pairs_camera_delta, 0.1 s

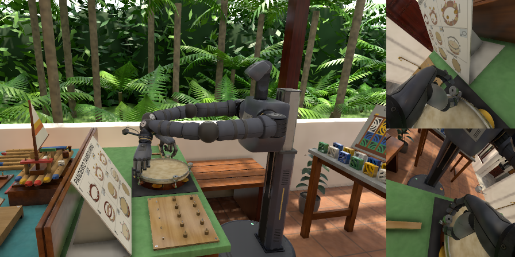R -139 143 1413, -4 96 26, 98 8 -16, 34, tips 14 22 124, 23 71 125, 6 71 126, -9 40 66, -21 39 59. L -246 204 1170, -4 96 26, 4 -26 97, 33, tips 15 -23 124, 23 -71 125, 7 -71 125, -10 -40 66, -21 -39 60. Base. Camera 581, 4 -96 -26

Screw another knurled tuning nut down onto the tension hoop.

R: position x=+0 y=+1 z=+0 grip=-3 thumb thumb_x=+1 thumb_y=+3 thumb_z=+0 index index_x=+0 index_y=-3 index_z=+0 middle middle_x=+0 middle_y=-3 middle_z=+0 ring ring_x=+0 ring_y=+0 ring_z=+0 little little_x=+1 little_y=+0 little_z=+0 | L: position x=+0 y=+0 z=+0 grip=-3 thumb thumb_x=+0 thumb_y=-3 thumb_z=+0 index index_x=+0 index_y=+2 index_z=+0 middle middle_x=+0 middle_y=+3 middle_z=+0 ring ring_x=+0 ring_y=+0 ring_z=-1 little little_x=+1 little_y=+0 little_z=+0 | base forward=+0 left=+0 turn_left=+0.0
